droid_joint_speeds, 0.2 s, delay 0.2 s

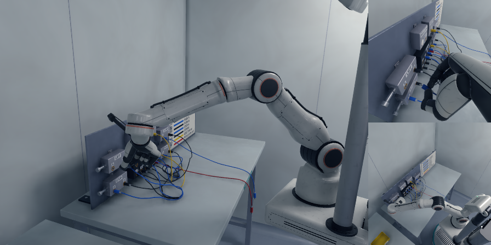R joints -51 40 72 -71 90 125, 642 430 1016, 46 18 -87, 26 -96 -6, 0, tips 26 52 155, 26 77 157, 10 64 89, -15 62 79, -31 60 72. Torso joints 517. Base. Camera -175 1068 1471, 62 -74 -26, -76 -64 1

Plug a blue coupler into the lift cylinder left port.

[0.01, 0.07, -0.07, 0.00, 0.00, -0.02, 1.00, 0.000, 0.000, 0.000, 0.000, 0.000, 0.000, 0.000, 0.000, 0.000, 0.000, 0.000, 0.000, 0.000, 0.000, 0.000, 0.000, 0.000, 0.000, 0.00]
